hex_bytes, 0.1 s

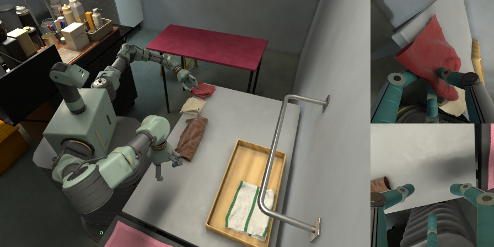R -121 810 518, 0 100 0, -93 0 -36, 69, tips 0 -43 146, 37 21 146, -37 21 147. L 25 982 1224, 67 49 -57, 46 -87 -20, 16, tips 0 16 147, 14 -8 147, -13 -8 147. Base. Camera 1769, -3 73 68, 100 4 0

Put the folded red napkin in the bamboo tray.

80080080080080080082E800800800800800800800800800800800800800800800F568008008007F58087F481180A7F4800800800
